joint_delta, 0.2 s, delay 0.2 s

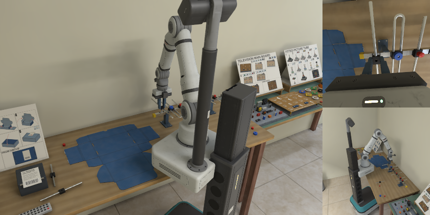R joints 26 26 127 0 27 -7, 426 -180 143, 0 0 -100, -33 -94 0, 21. Torso joints 548. Base. Camera -576 969 1003, 57 -65 -49, -74 -67 2

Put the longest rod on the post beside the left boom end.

R501516501500484499489 B500500500
